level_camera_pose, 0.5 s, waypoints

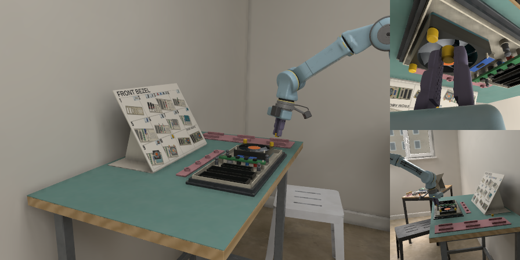R 307 252 1147, -19 98 -5, 30 1 -95, 14. Base. Camera 352, 0 21 98, 100 0 0
R577563537481598495530501405014 B500500500

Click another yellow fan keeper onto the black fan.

R562565519480598494530500405000
